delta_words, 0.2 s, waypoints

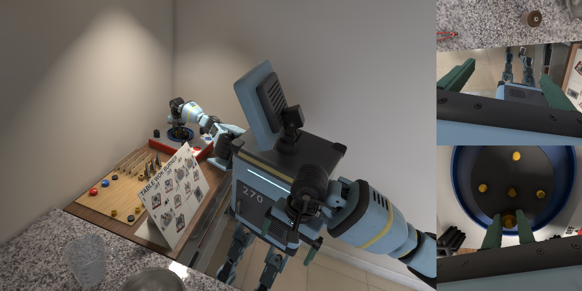R -192 837 1413, 0 100 1, 99 0 -14, 24. L 228 538 391, 0 100 0, -78 0 63, 110. Base. Camera 1825, 5 54 84, 99 -10 0

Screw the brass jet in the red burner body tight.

R right 1 up 1 away 1 cw 28 close 8 L right 0 B500500500
